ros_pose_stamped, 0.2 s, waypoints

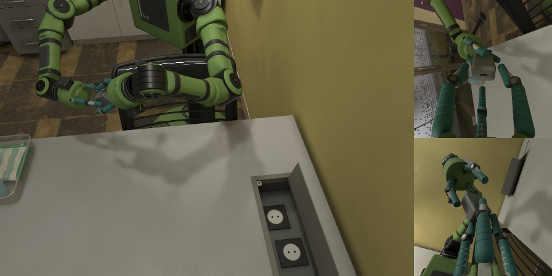R 511 187 985, -26 96 13, 71 28 -65, 35. L 523 220 1013, 15 -78 -60, -74 32 -59, 62. Camera 812 835 1578, -48 -42 -77, -63 77 -3
right_pose: {position: {x: 0.5113, y: 0.1875, z: 0.9849}, orientation: {x: -0.558, y: -0.351, z: -0.219, w: 0.720}}
right_gripper: {position: 0.0345}
left_pose: {position: {x: 0.5226, y: 0.2201, z: 1.0132}, orientation: {x: 0.396, y: -0.803, z: 0.429, w: 0.120}}
left_gripper: {position: 0.0623}

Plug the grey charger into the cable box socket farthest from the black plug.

right_pose: {position: {x: 0.5127, y: 0.1882, z: 0.9855}, orientation: {x: -0.532, y: -0.380, z: -0.215, w: 0.726}}
right_gripper: {position: 0.0253}
left_pose: {position: {x: 0.5222, y: 0.2185, z: 1.0136}, orientation: {x: 0.380, y: -0.808, z: 0.424, w: 0.155}}
